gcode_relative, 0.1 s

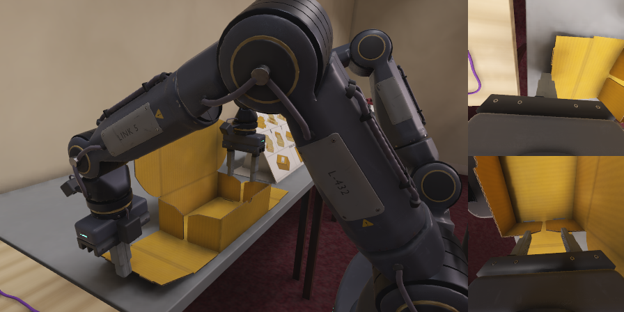R 508 -127 92, 1 0 -100, 100 2 1, 61. L 499 304 38, 1 -14 -99, 2 -99 14, 0. Base. Camera 94 635 396, 48 -83 -28, -86 -51 5

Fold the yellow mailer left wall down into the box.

T1 G91 G1 X0.0 Y0.0 Z0.0 A0.0 B0.0 C0.0 S62.8
T2 G91 G1 X-0.6 Y-6.8 Z8.5 A-4.2 B0.0 C0.1 S0.0
